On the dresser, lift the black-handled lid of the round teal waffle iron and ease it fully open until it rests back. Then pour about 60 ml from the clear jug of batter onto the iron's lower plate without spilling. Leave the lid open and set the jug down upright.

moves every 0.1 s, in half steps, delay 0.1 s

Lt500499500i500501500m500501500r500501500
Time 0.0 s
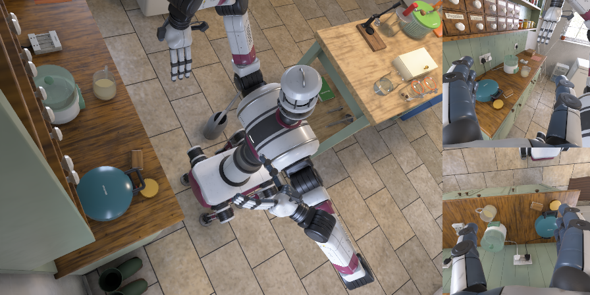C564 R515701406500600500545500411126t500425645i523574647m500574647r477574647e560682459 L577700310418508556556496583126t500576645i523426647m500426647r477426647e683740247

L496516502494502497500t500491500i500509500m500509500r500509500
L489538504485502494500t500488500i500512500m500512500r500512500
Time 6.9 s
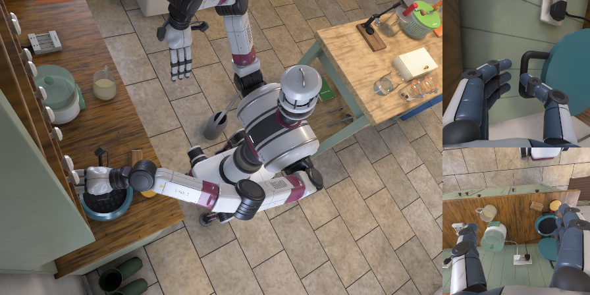C564 R515701406500600500545500411126t500425645i523574647m500574647r477574647e560682458 L445737306406531489529594515013t500515644i523484647m500484647r477484647e578727303

L475504488498500505500
Lt500502501
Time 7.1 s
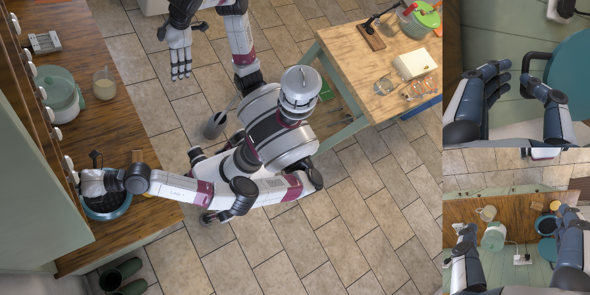C564 R515701406500600500545500411126t500425645i523574647m500574647r477574647e560682458 L442737304405529489527595514014t500515644i523484647m500484647r477484647e576730307

L496502497t500502501
Lt500503501
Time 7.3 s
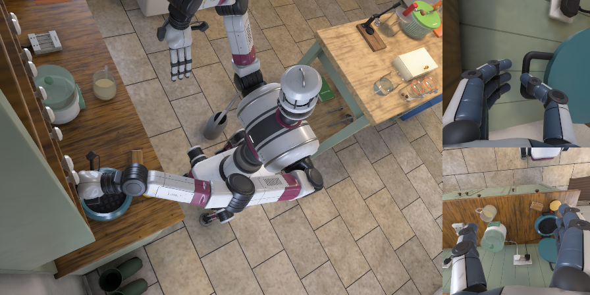C564 R515701406500600500545500411126t500425645i523574647m500574647r477574647e560682458 L441737304405528489526595514014t500516644i523484647m500484647r477484647e575731307

L496504497
Lt500504501
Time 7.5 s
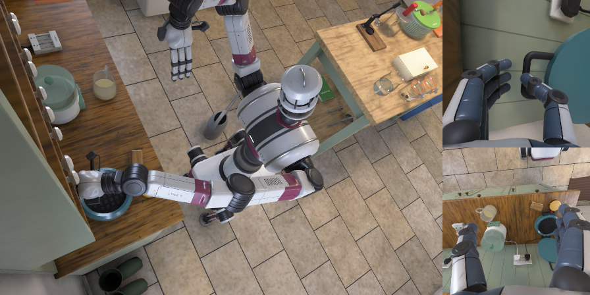C564 R515701406500600500545500411126t500425645i523574647m500574647r477574647e560682459 L441737304405528489526596514014t500516644i523484647m500484647r477484647e575731308

hold
Rt500501500i500499500m500499500r500499500 Lt500504501
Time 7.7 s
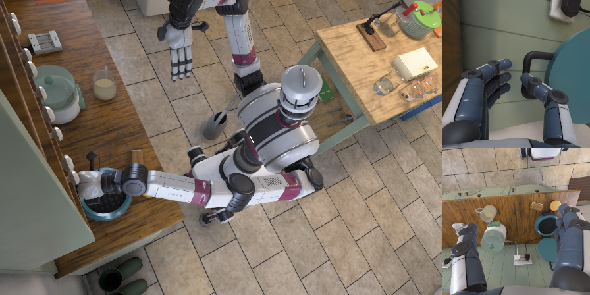C564 R515701406500600500545500411126t500425645i523574647m500574647r477574647e560682459 L441737304405528489526596514015t500516644i523484647m500484647r477484647e575731308

R494506501503494501500t500505500i500495500m500495500r500495500 L510500506t500512501i500493500m500493500r500493500
R489516504506486499500 L531498515t500511501i500497500m500496500r500496500e529450450
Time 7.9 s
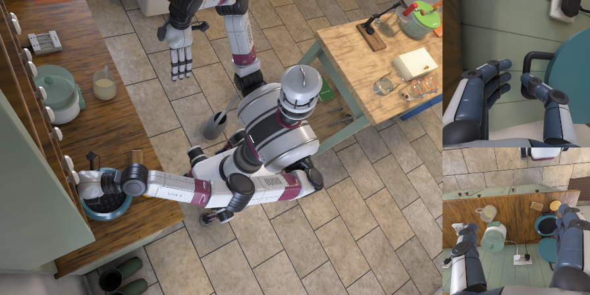C564 R515701406500600500545500411126t500425645i523573647m500573647r477573647e560682458 L441737304405528489526596514015t500517644i523484647m500484647r477484647e576730306

R483528507511476499500t500504500i500496500m500496500r500496500 L563498523498502496500t500510501i500492500m500492500r500492500e553428425
R478536510512470500500t500503500i500497500m500497500r500497500 L590498526499504489500t500512500i500486500m500486500r500486500
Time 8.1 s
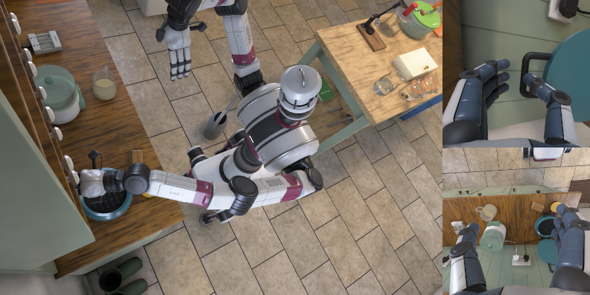C564 R513703407500600503551502414122t500429645i523569647m500569647r477569647e558683458 L445737306405528489526596513028t500525645i523480647m500480647r477480647e581722299

R474542512514466501500t500502501i500499500m500499500r500499500 L605502520498508483500t500518500i500480500m500480500r500480500
R473544513514466501500t500511503i500495501m500495501r500495501 L608514509495510475500t500521500i500478500m500478500r500478500
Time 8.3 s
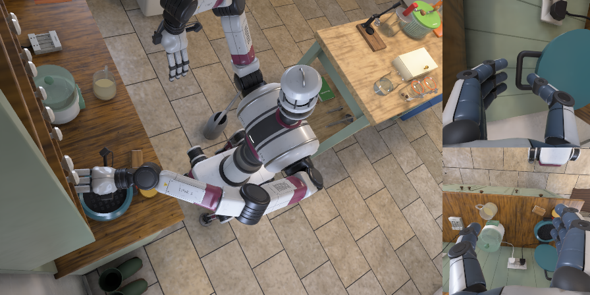C564 R511707408499600508560506421118t500431645i523567647m500567647r477567647e556684459 L455737309406531490530595512041t500530645i523472647m500472647r477472647e589714291

R471546509514464501500t500502500i500499500m500499500r500499500 L604524493497512470500i500483500m500483500r500483500
R472548511515464499500t500510502i500495501m500495501r500495501 L602528483496512468500t500510499i500490499e566474437
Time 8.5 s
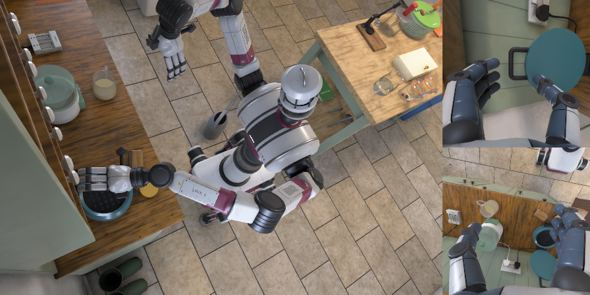C564 R508712409498599513570511429113t500435647i523565647m500565647r477565647e554686459 L466739309408539493538592509066t500542646i523459647m500459647r477459647e596709285

R471548514515466499500t500496498i500502499m500502499r500502499 L597534469496512468500e564486438
R470550512514466501500t500503500i500498500m500498500r500498500 L592542459497512470500e560496440
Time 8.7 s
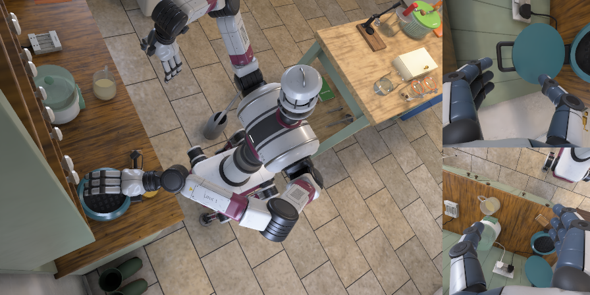C564 R505717411497598518579514440109t500437647i523564648m500564648r477564648e552688460 L477742307413548496548587506078t500548645i523453647m500453647r477453647e603707278

R470550512514466501500t500495498i500502499m500502499r500502499 L584546449496510472500e557506441
R471550514514466501500 L579548445497510474500
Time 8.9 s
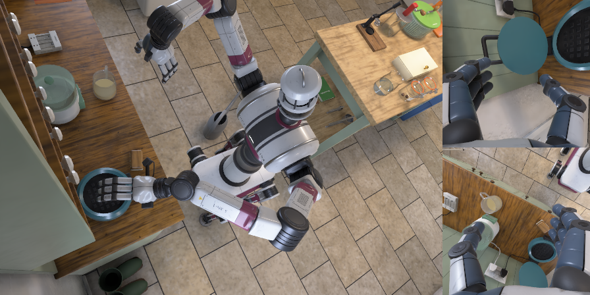C564 R501723412494597523586517451110t500436647i523564647m500564647r477564647e550690460 L486747302418557498557582503079t500549645i523452646m500452647r477452647e609707272

R470550512514466501500 L571552438497508479500
R470552512514464501500 L566556434499508482500
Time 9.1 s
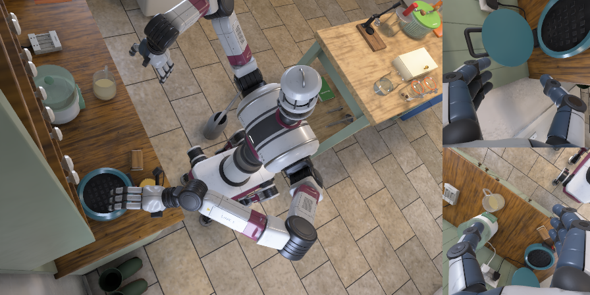C564 R498728414490596527591520463113t500434646i523565647m500565647r477565647e548691461 L494752296422563500563578500080t500549645i523452646m500452647r477452647e615709266

R471552514515466499500i500501500m500501500r500501500 L564556430499506485500e551534447
R473552513515466499500 L559556429499504489500
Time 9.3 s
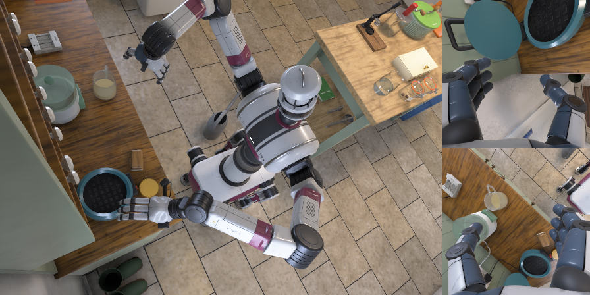C564 R495733415486594530595521477114t500433645i523565647m500565647r477565647e546693462 L501758289426567502567574498080t500549645i523452646m500452647r477452647e621712261

R472552511514466501500 L548550437499502494500
R473552513514466501500 L537540450
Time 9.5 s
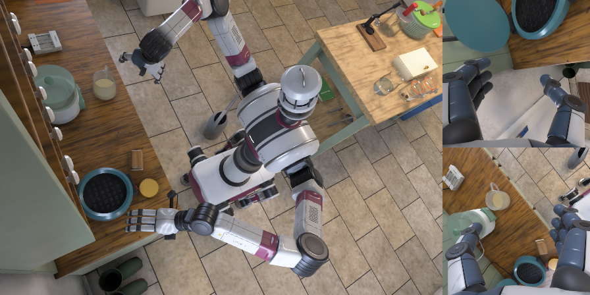C564 R492739416483593534597521490115t500433645i523566647m500566647r477566647e545695463 L507764282428569502569572497080t500549645i523452646m500452647r477452647e626716256

R474552514513464499500 L522524470
R473550513513464499500 L508510486501500497500
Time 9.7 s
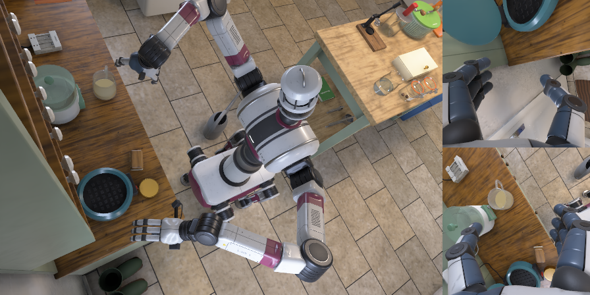C564 R489744418478591537598522504116t500433645i523566647m500566647r477566647e543697464 L511767277428570502570572497080t500549645i523452646m500452647r477452647e629717254

R473550513514466501500
R474550512514466501500
